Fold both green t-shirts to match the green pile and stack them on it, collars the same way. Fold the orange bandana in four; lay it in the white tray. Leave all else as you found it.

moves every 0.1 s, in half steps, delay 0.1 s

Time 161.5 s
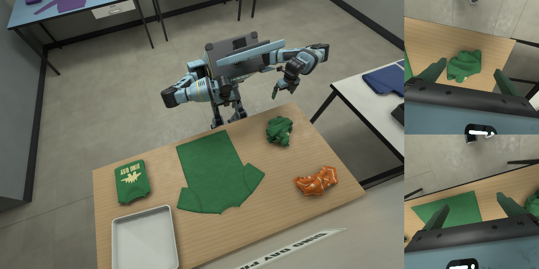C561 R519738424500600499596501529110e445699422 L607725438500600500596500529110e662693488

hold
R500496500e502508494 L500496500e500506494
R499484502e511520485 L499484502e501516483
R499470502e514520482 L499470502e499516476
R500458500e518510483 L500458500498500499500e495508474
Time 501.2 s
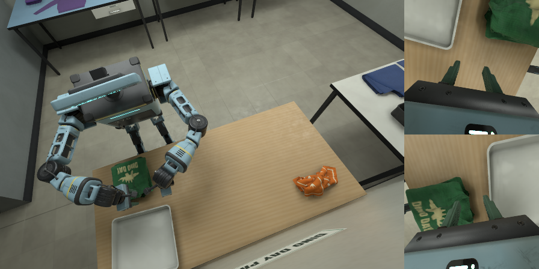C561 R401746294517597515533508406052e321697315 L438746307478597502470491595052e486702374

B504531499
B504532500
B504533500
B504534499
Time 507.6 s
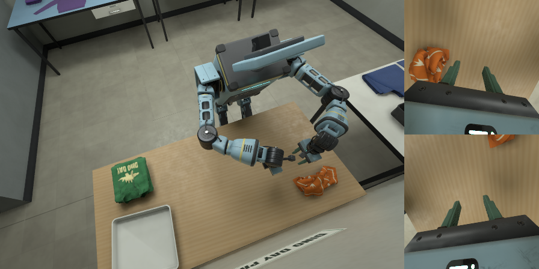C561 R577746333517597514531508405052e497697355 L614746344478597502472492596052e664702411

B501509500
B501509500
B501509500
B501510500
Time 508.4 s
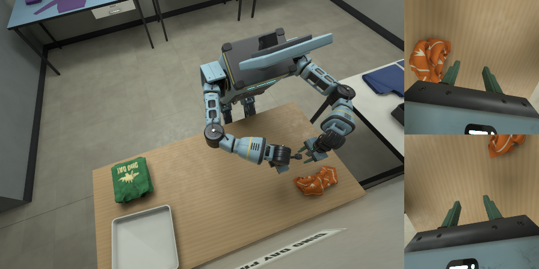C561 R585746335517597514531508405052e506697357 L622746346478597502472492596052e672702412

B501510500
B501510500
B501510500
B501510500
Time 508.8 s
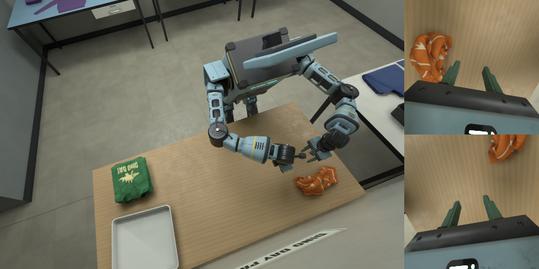C561 R590746335517597514531508405052e510697358 L627746347478597502472492596052e676702413

B501510500
B502509500
B502508500
B501508500
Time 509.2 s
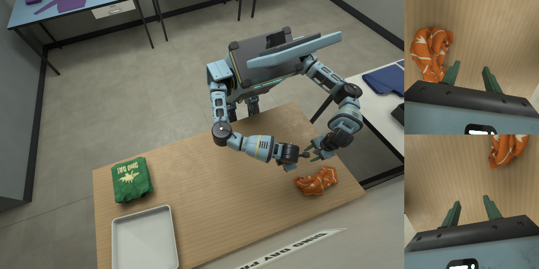C561 R594746336517597514531508405052e514697358 L631746348478597502472492596052e680702414

B500508499
B501507499
B501506500
B501505500
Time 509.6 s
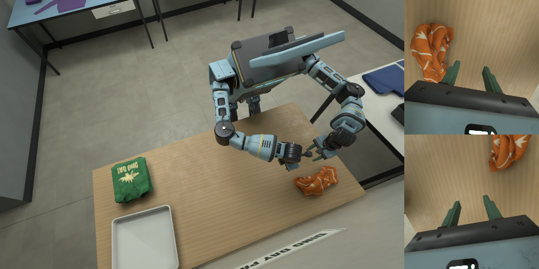C561 R597746337517597514530508405052e517697359 L634746348478597502472492596052e683702415

B500504500
B500503500
B500503500
hold
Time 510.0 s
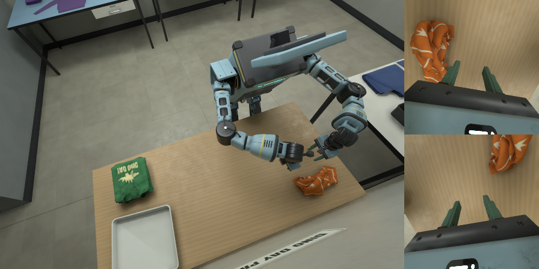C561 R598745337517597514530508405052e518697360 L635746349478597502472492596052e685702415

hold
hold
hold
hold
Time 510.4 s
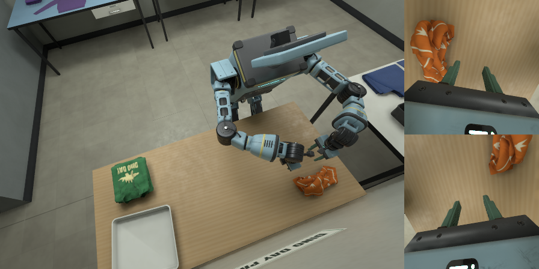C561 R598746337517597514530508405052e518697360 L635746349478597502472492596052e685702415

hold
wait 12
R497502501498496499500 L505498498496506500500
R496502500497494501500 L511498494491512501500
R494502500497492501500 L512498492489514500500
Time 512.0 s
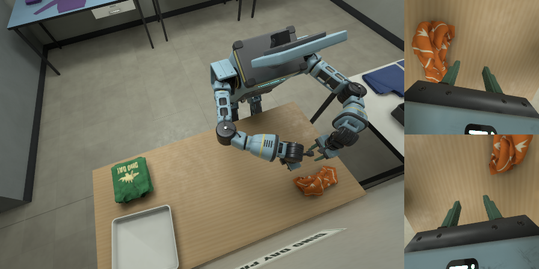C561 R598746337517598514533507406052e518697360 L637745348478597499478496597052e686702416

R496502500496492500500 L512498492489516500496
R494504500496490500500 L512496492489516500500
R494504500496490500500 L513496490488516502500
R493504501496490500500 L515498489487518501500
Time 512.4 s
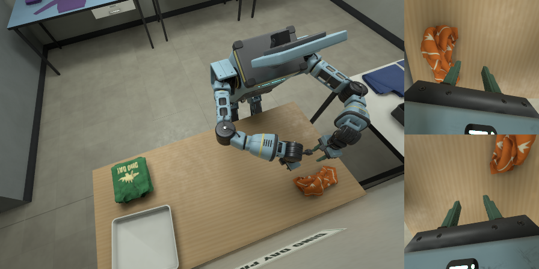C561 R596746337516598512539505408052e517697360 L639745346477597494488503599048e688702417

R493504501496488500497 L515498489487520501497
R493504501494488500500 L516498487485522500500
R493504501494488500500 L517498485482524501500
R491504501494486500500 L518498483482524501500
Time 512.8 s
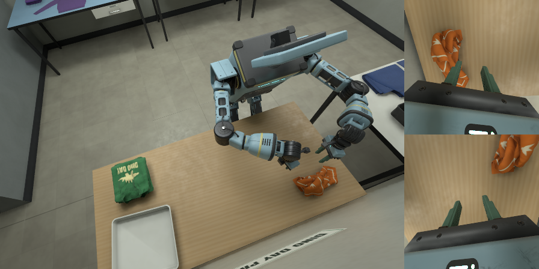C561 R595747338515598509547501412049e515697360 L643744343475596487505515599045e691703420

R492506499494484500500 L518498482482526501496
R492508499493484501500 L517500481482528501500
R491506501493484501496 L517500481480528501500
R489506500493484501500 L516498476478528500500
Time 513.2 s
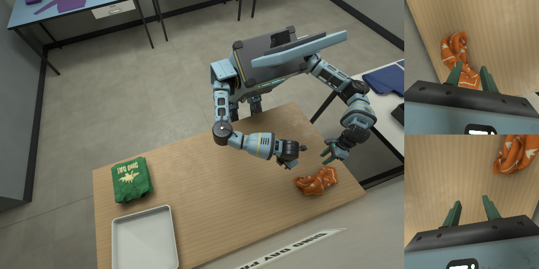C561 R593749337514599506558497418045e513698360 L647744339471593479524529593041e693705422

R489508500493484501500 L516500476478528500496
R491508501495486502500 L514504476478528500500
R492508499495486502497 L515506474477528499500
R492508499493486501500 L515508474477528499500
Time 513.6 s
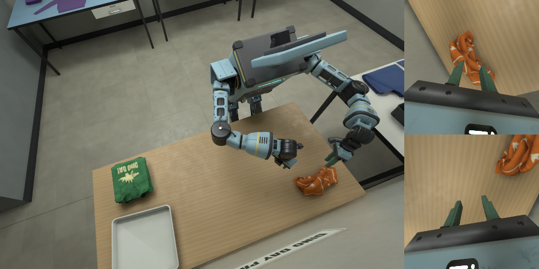C561 R591750337512599502567494426042e512698360 L650744334466589470543543579037e694707423

R491508501493486501500 L514512476477528497500
R491508501495488502500 L513516475479526498500
R492508499495488502500 L513518475479524498496
R492508499495488502500 L511520474481524499500
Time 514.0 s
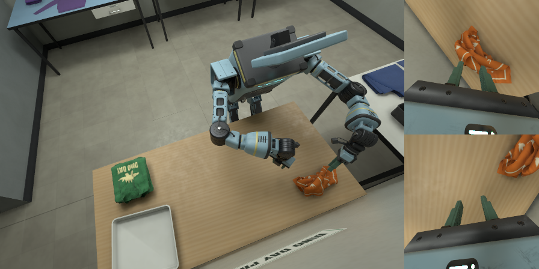C561 R589752337510599499574492433042e510699360 L653748328460584463558554561037e694711423

R492508499495488502497 L510518476481524499500
R494508500497490503500 L509518478483522499500
R494506500497490503500 L508518480483518499500
R496506500496492500500 L508518482485518500500
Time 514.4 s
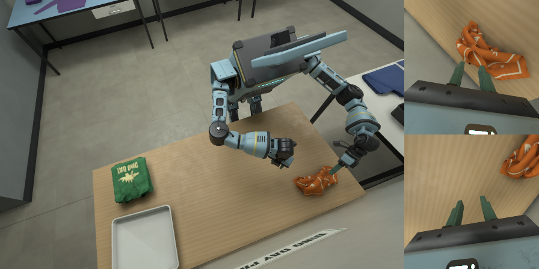C561 R588754337509600497579491440039e509699360 L655752323454579459567561543033e692714422

R496506500496492500500 L508518482486516498500
R496506498497492501500 L506514481487514499500
R496504498497492501497 L505516483487514499497
R496506498497494501500 L504516484489514500500
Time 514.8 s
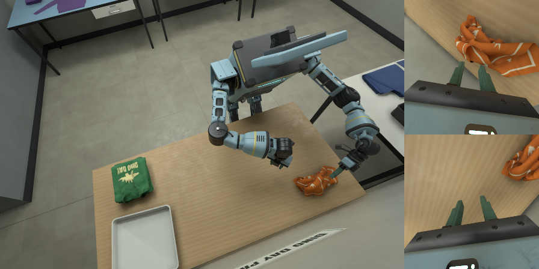C561 R587755337508599494583490445038e508699360 L657755319450575457572564528031e688717420

R496506500497494501500 L504514486490512498500
L501508492494508500500
L502502496
hold
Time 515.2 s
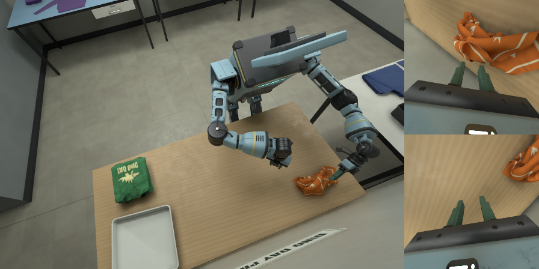C561 R586756337508599493585490448036e508699360 L657757317447573456573565520030e686718419

hold
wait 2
R511504494500498500500 L508500508503496497500
R522508489 L514502512509492495500
R529510488498496499500 L520502515511488494500
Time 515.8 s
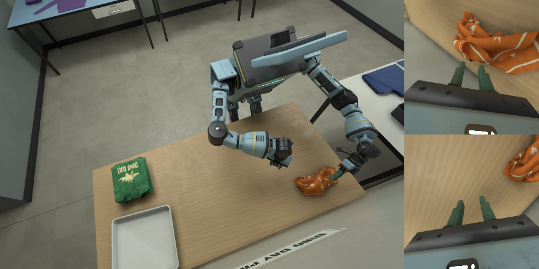C561 R588757336508599494585490448036e510700360 L659757319450575457574563525030e687717420

R530510486 L522500515513488495500
R532510485498496499500 L523500518515488495500
R533512483498494499500 L525502519516486494500
R537514485498494499500 L526502521518484492500
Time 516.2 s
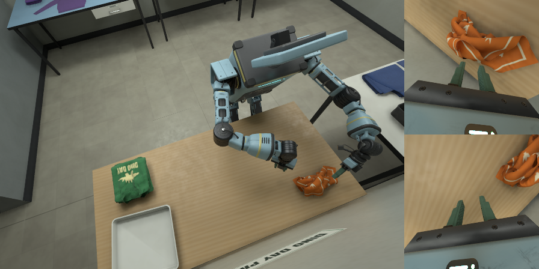C561 R595759333509599493587489451036e517701360 L664758322458582461573556538030e690715421

R539516484498494499496 L525502523521482491504
R537516483498494499500 L525502523522480489500
R535516484498494499500 L523504523522478489500
R531516487498494499500 L519504521521474491500
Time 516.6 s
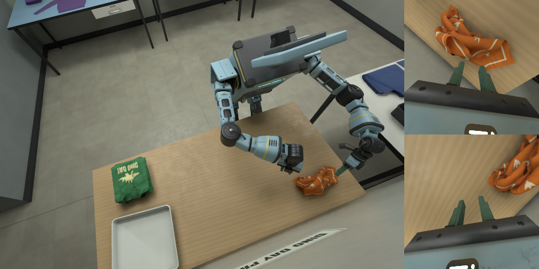C561 R602762329509599492588488455032e526703360 L668758327468589468570545555034e692711422

R531518489496494500500 L516508520519470491500
R531516489496494500500 L517512518517468490500
R528514490498494499500 L515516517516468492500
R525514491498494499500 L514522519516470492500
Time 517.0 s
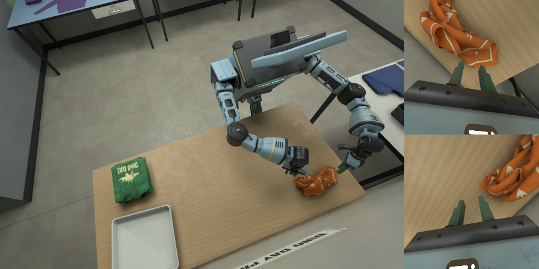C561 R609766327510599491591487460032e534705362 L672760331480595475558532575034e692710422

R523514492498494499500 L510524517516472492500
R518512492498496499500 L509524515514472493500
R516512494497496501500 L508522512512474492500
R512510496497496501500 L506524511514478493500
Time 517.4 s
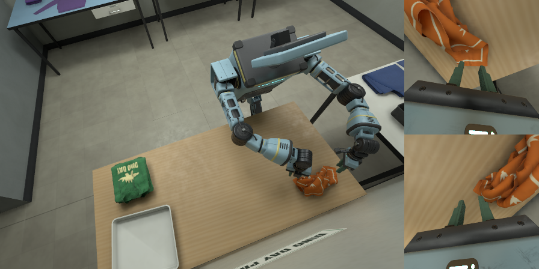C561 R614769325510599490592487463032e539707363 L675765334490598483541520589034e691710420

R510508498498496499500 L505522509511480494500
R506506496498496499500 L501520507509482495500
R505506498498498499497 L503518508509484495500
R503506499498498499497 L501518507508486497500
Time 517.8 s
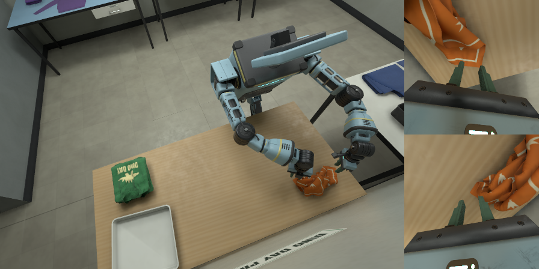C561 R616770325510599489593487466032e541707363 L675770336497599490528510595034e688711418

L500516504505488498500
R500502500 L499510502503494497500
hold
hold
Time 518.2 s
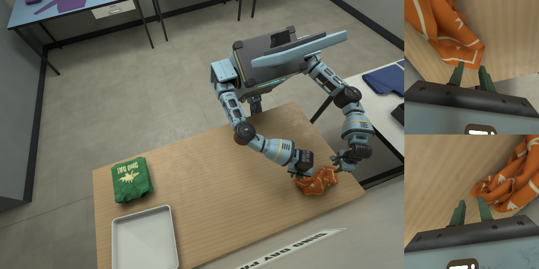C561 R616771324511599489593486467029e541708364 L676773337499600494522506597034e686712417

hold
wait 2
R500504500501500503500 L504504502502498501500
R500508500503502503500 L509508504
R500512500507504505500 L510512506502498501500
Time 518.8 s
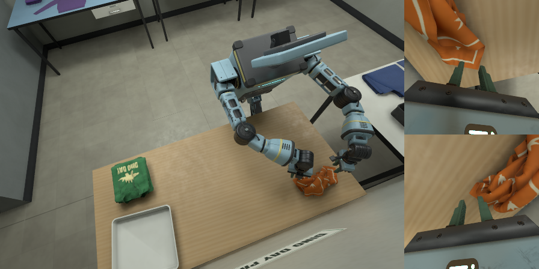C561 R616772325510599489593487467029e542708364 L676773337499600495521505598034e686712417

R500514500508506506500 L512516507502498501500
R499518502510508506500 L512518507503496499500
R501524503512510507500 L513520505503494499500
R500530500508508506500 L507520503503496499500
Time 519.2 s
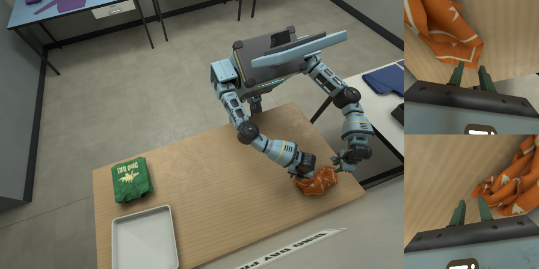C561 R616775325505600496592494461029e549710367 L679777339499600496519504598034e686713418

R503532499 L502520501
R506526496 L500516500
R511516494500500500500 L500512500
R513508495 L500510500
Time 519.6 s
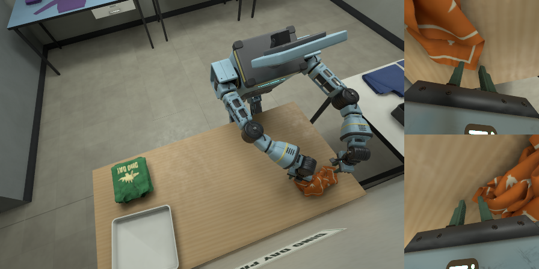C561 R617781324503600499591497459029e555713370 L679781339500600497517503598034e685715417

R512506496 L500508500
R506508496 L500508500
R503510499 L500508500
L500506500
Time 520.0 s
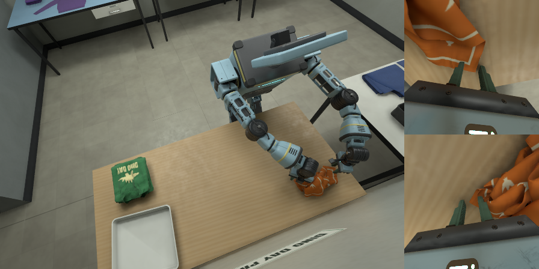C561 R619783324503600499591497459029e558713372 L679782339500600497517503598034e684716417

hold
hold
L499506497502500501494
R501504498502500501493 L499504493502500501488
R503504497 L499504493
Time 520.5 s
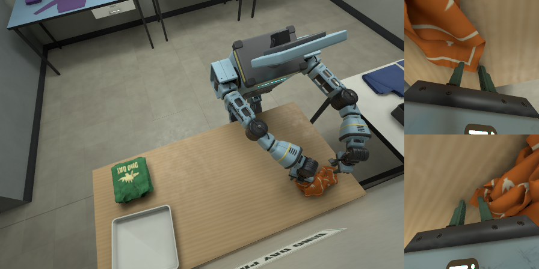C561 R619783323503600499591496459026e559713372 L679782339500600497517503598026e683716416

R505504498499500502495 L500506496500500500492
R505504498499500502500 L499506493
R505504498500500500496 L500506494502500501497
R505506498 L500506496
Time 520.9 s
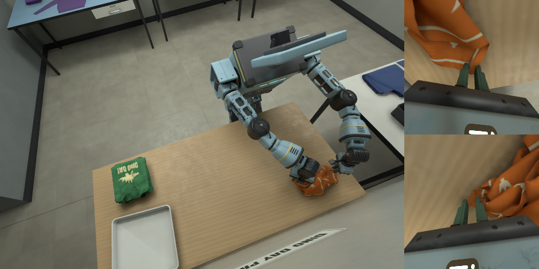C561 R620783323503600499591497459013e562713374 L679782337499600497517503598011e681716415

R505506498502500501487 L500506496501500498494
R508504497 L498506490501500498494
R507506499e551498538 L498506488
Re532500526
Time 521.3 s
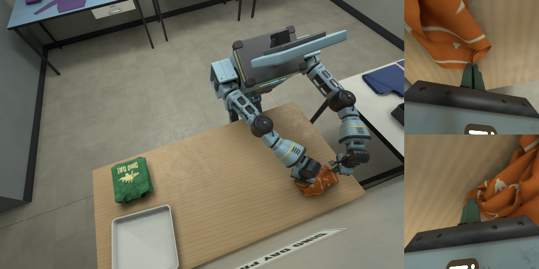C561 R621783322503600499591497459000e570713379 L679782336500600497517503598003e678715413

hold
hold
hold
R499498502e469500476 L500498500
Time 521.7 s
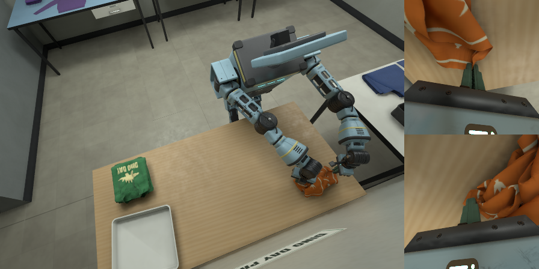C561 R622783322503600499591497458000e571713381 L679782335500600497518502598003e678715413

R494490504 L499490502
R484478506 L498476504
R480468511 L497466507
R479464513 L498462510
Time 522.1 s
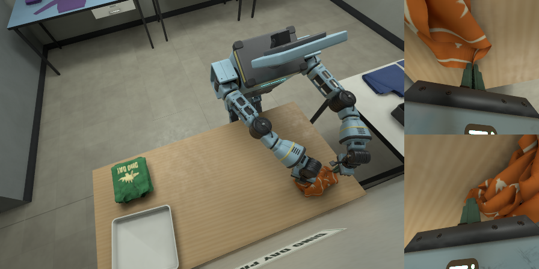C561 R620779323503600499591497459000e557711371 L678779336500600498518502598003e681713414

R481466514 L499464508
R485474509 L500470506
R490482504 L498480504
R495492502
